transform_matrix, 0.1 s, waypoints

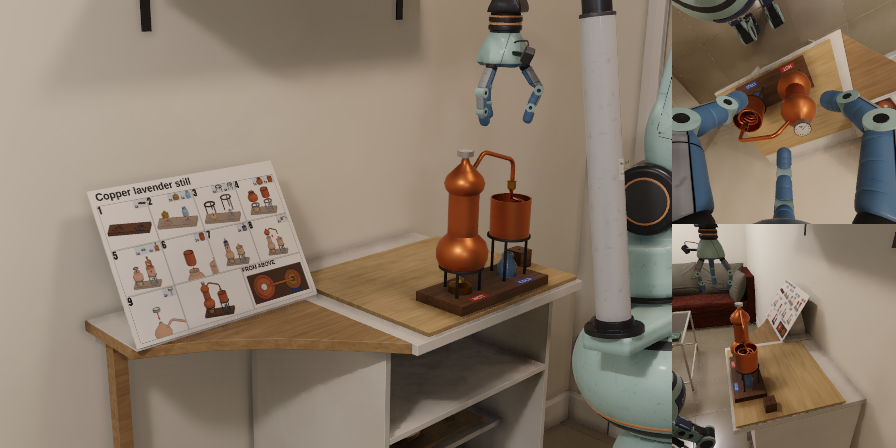R 236 76 396, 0 1 -100, 82 57 1, 80, tips 0 -48 146, 41 24 147, -42 24 147. Base. Camera -761 1359 640, 72 -64 -27, -66 -75 0
matrix: -0.572 0.821 0.003 0.236 0.821 0.572 0.005 0.076 0.003 0.005 -1.000 0.396; gripper: 0.080; thumb: 0.000 -0.048 0.146; index: 0.041 0.024 0.147; middle: -0.042 0.024 0.147
base: 0.000 0.000 0.000

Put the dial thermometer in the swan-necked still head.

matrix: -0.571 0.821 -0.004 0.233 0.821 0.571 0.005 0.076 0.007 -0.001 -1.000 0.396; index: 0.042 0.024 0.147; middle: -0.042 0.025 0.146
